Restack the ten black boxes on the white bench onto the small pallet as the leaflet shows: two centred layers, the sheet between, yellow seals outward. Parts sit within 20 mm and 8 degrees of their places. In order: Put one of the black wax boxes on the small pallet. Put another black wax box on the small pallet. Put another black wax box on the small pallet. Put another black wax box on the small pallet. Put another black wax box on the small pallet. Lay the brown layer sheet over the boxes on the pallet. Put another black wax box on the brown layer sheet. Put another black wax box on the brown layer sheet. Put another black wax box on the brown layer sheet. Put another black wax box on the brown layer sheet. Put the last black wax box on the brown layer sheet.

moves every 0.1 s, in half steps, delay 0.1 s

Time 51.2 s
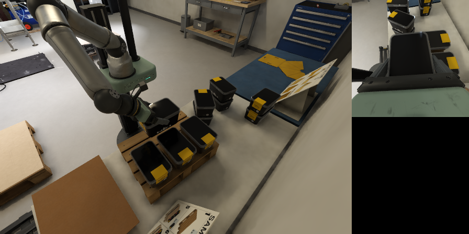C546 R480616367558568544561500420109e397530402

R406526494500500500500
R432558494
R460576496
R482566498
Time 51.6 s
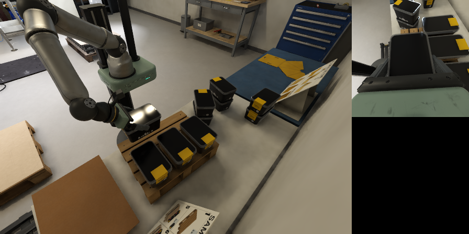C546 R464628365558568544561500420109e388535401

R492540499
R496516500
R498502500
hold
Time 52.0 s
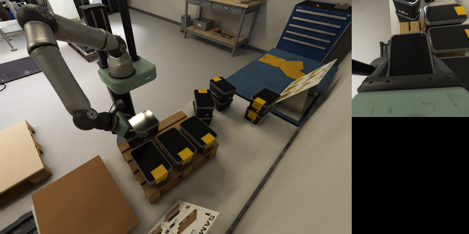C546 R463633365558569544561500420109e388539399

hold
hold
hold
R500496500
R502496500
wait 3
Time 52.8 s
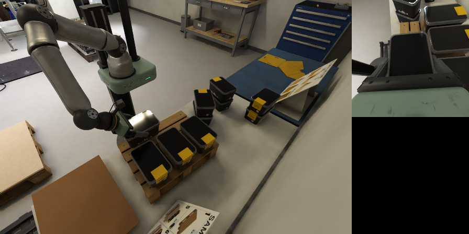C546 R464633366558569544561500421109e388539399

R498512500
R498528500
R498538500
R498538500
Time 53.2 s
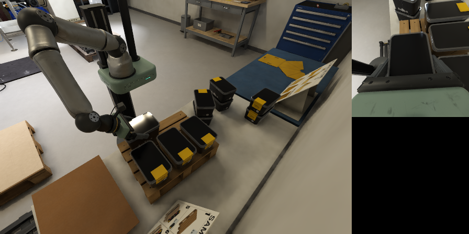C546 R463639366558569544561500421109e387542396

R498530500
R500518500
R500506500
hold
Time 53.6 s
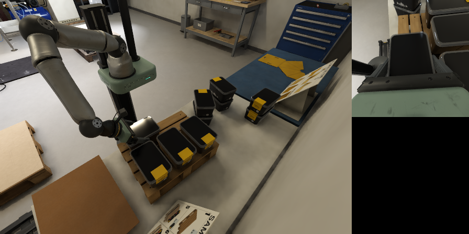C546 R463644366558569544561500421109e387546395

hold
R500500500500500500510
hold
hold
hold
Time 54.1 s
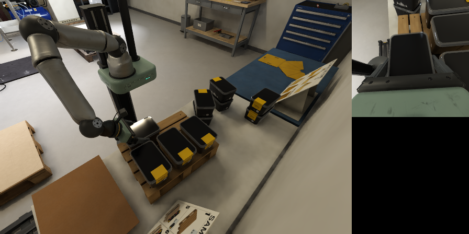C546 R463644366558569544561500420110e387546395

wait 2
R500486500
R500470500
R500454500
R504444502500502500500
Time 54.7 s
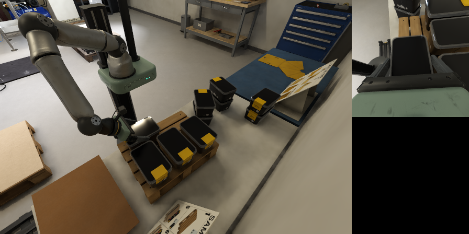C546 R463638365558569544561500420110e387542397

R518438518502510502500
R537440533502516502500
R560456550502524502500
R573476561504532502500
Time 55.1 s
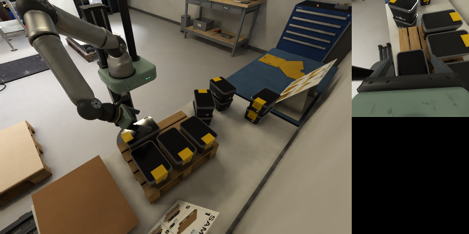C546 R474626374563569535547502412110e389530405

R578488565504536502500
R578494565504536500500
R578496565504534500500
R578498565504534500500
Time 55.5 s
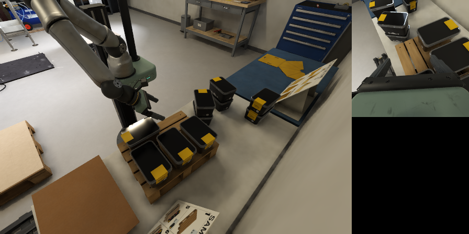C546 R489624387569569521525505403110e393522411

R578498567504536500500
R578496567506536501500
R578496567506534501500
R578498565504534500500
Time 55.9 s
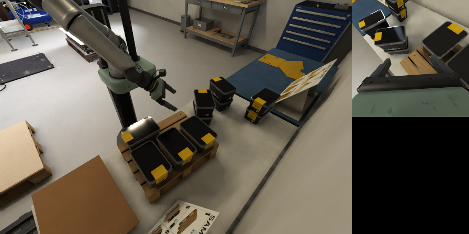C546 R507624402572569505498509400110e398523408

R576498565504536500500e537548445
R574496565504536500500e558556441
R574496565504534500500e585550447
R576496565504534498500
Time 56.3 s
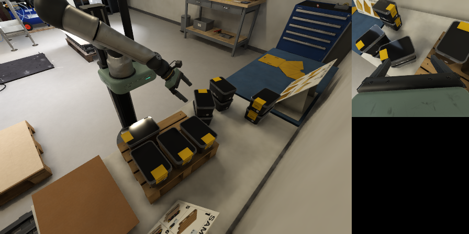C546 R524623417570570488471512405110e412533397

R576496565504536498500
R576496565502536498500e643520501
R574498567502534498500e645520517
R574498565504534498500e641516535
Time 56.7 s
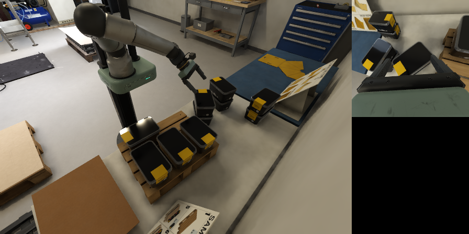C546 R541623432565570471447516417110e443538396

R574496565504536496500e636516550
R574496567502536496500e629520558
R574496567502534498500e622524569
R574500569504534498500e614528574
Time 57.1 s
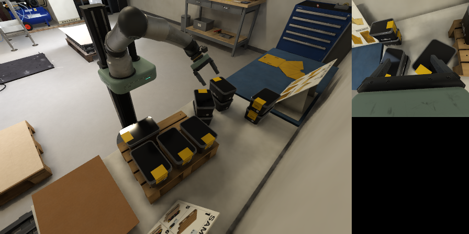C546 R558622447557570456426519435110e472543409

R570508567502534496500e605536578
R565518562502532496500e593542579
R546530544502522496500e567540558
R526534524500512498500e541534534
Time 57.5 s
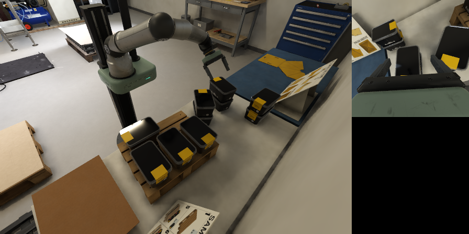C546 R571626460547570446414522454110e492551425

R511526509
R506516505
hold
hold
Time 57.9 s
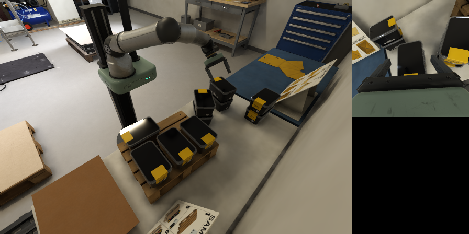C546 R573630461546570445413522456110e495555427

hold
R509520491500502500500
R517540485
R519550488
R517546493
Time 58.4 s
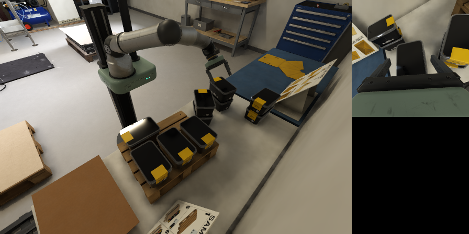C546 R575636459545570444413522457110e497559428

R516536499500500502500e514530505
R516524505497500506500
R510520505493500513500
R508522505490498519500
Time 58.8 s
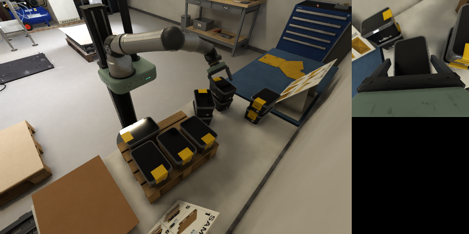C546 R579643459542570443412518457110e501564431

R506526503490498521500
R502526500490500521500
R500518500
R500506500498500504500
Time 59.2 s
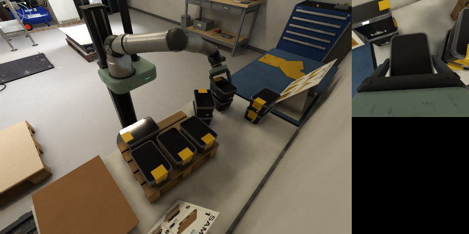C546 R579648459531571437410500456110e504568437

R500502500500500500480
hold
hold
hold
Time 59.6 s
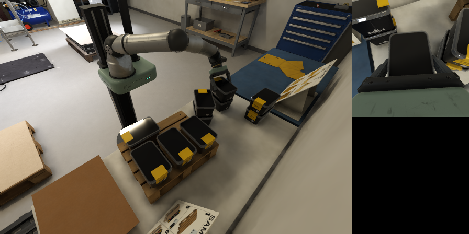C546 R579649459531571437410500456109e504568438

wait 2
R500484500
R496466498
R489434489500506498500e485466487
R479410484498510500500e477452484
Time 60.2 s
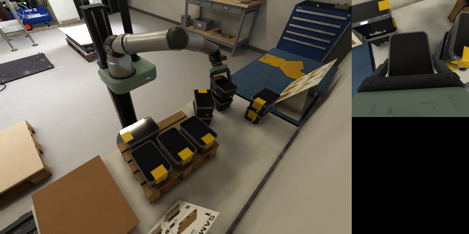C546 R578642458530572437410500457109e503564436

R474400478498512500500e473444484
R468402471498516500500
R455418460500522500500
R442438451500528498500
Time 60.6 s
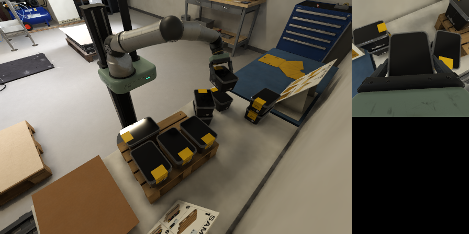C546 R569621451520572434404500471109e496552431

R431462440498532498500
R426480435498536500500e462460478
R422488433498538502500e460462478
R422488435498536500500e458466474
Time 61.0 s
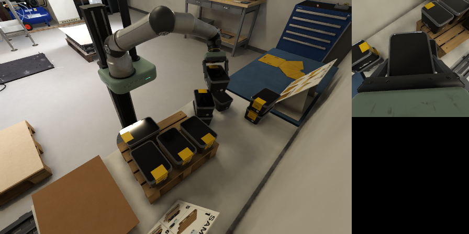C546 R555617438504572430400500494109e487543425

R422490435500536500500e457456484
R421490437500538500500e455458486
R423490437498538500500
R422490435498538500500
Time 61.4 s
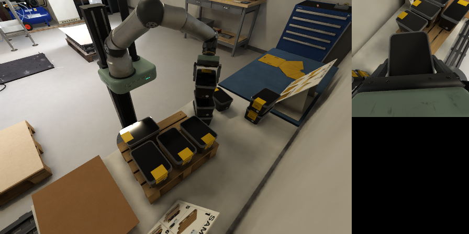C546 R538616424485572432402500522109e477536420

R421490437500536500500
R423490439500536500500e453486470
R423494437498538502500
R423496437498536502500
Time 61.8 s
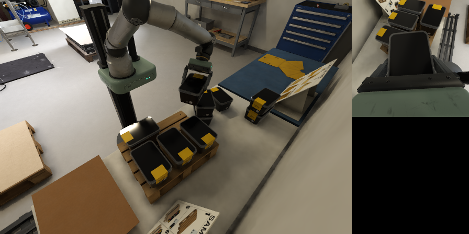C546 R520615410466572439413500549109e466532414

R425496441500536500500
R427500443500536500500e452496474
R431520444498534500500e461510468
R438542450498530500500
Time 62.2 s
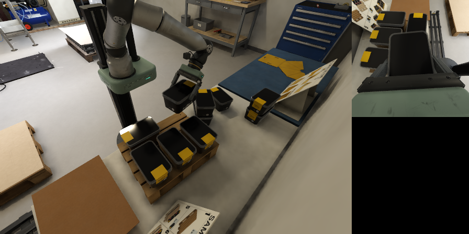C546 R504617396451572451429500571109e456531407

R453562464500522502500
R468572475500516502500
R481558484
R492536495500504500500
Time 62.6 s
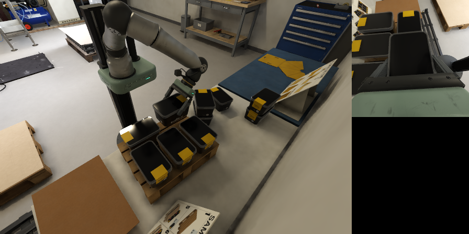C546 R496632390444571457439500579109e455539402

R498514500
hold
hold
hold
R502512502
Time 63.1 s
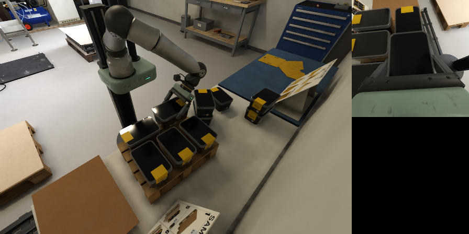C546 R495634390444571458440500580109e456540401

R502528502e509524489
R502538502
R500538502
R500528502
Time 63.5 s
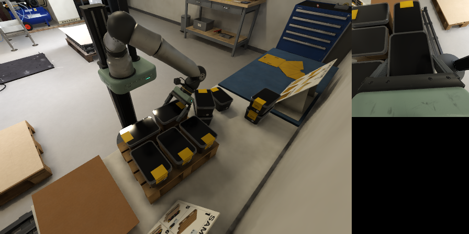C546 R496641390444571458440500580109e458546399

R500518502
hold
hold
R500498500
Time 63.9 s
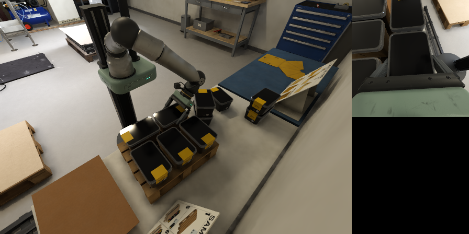C546 R496645390444571458440500580109e459547398

hold
R500500500500500500510
hold
hold
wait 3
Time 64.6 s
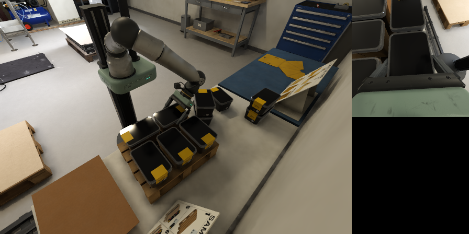C546 R496645390444571458440500580110e459547398

R500488500
R500472500
R500454500
R498442496500498500500e479464510
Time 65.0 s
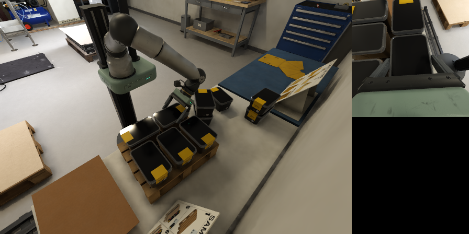C546 R496637390444571458440500580110e458543400

R492438481501490506500e471464509
R483442464503482510460e469466509
R476454452505476516460e469472505
R471468445504472518460e472480501
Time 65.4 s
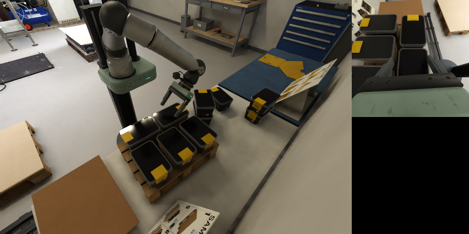C546 R492627383444568452430493572070e451536401

R469482445504470518460e472486499
R469486447504470520476e474488500
R467490447502470520500e474488500
R464492449502470520500e472486501
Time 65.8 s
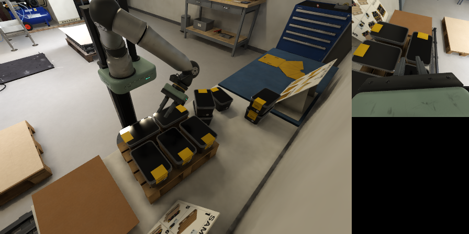C546 R485623371447561442418480553028e444533401

R460490452502472522500e470486501
R460490454502472522500
R458492456502472522500
R456490458502472522500
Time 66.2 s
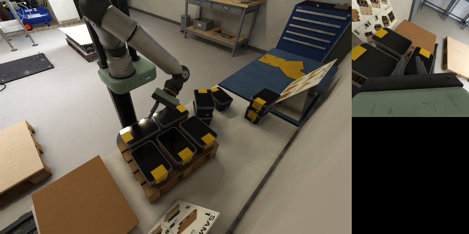C546 R476621360451554432413464534028e438529402

R455492460502472522500
R453492462500472522500e463482507
R449490463500472522500e461484509
R447490465500474524500e465480513
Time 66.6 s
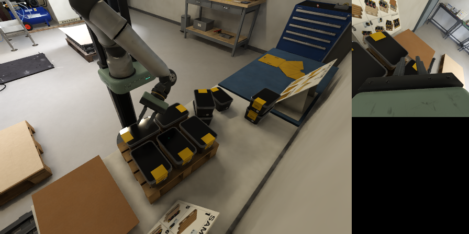C546 R465619351458546422416449515028e430525404

R445490469498474524500e467480515
R444490471498474524500e467480515
R440490473498474524500e465482515
R438492474496474524500e465484515
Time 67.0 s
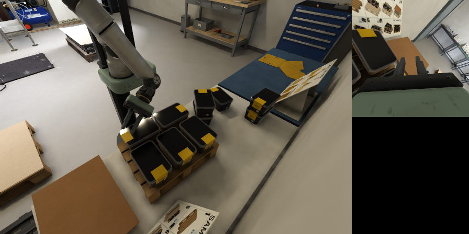C546 R453617344467538414426433499028e422520407

R436492476494476526500e465486515
R434492478494476526500e465488515
R429498482494476526500e461492511
R427504485494476526500e458500502
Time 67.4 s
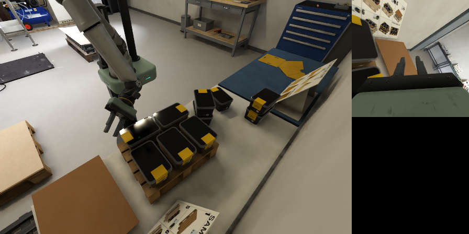C546 R438616340478528407441420490028e414518410

R427512487494476526500e454510494
R425522489492476525500
R422536491490478525500
R422548493490480525500
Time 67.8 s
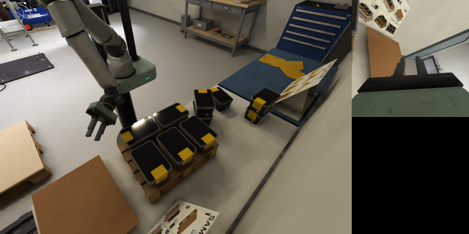C546 R420621337490519402461409486028e403523407

R426558497490480523500e442566457
R428566500490480521500e438576456
R428568502488482519500e447580459
R427568504488484519500e451582465
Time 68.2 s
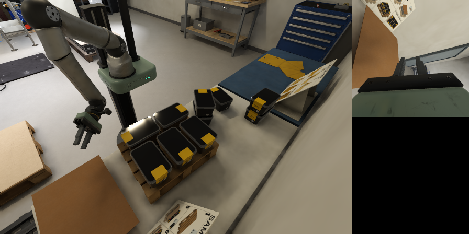C546 R404635337502511401479403489028e391539397

R429570506490484519500e450584471
R429572506490486517500e454588476
R439578507491488515500e460596476
R449584505491490513500e464600481
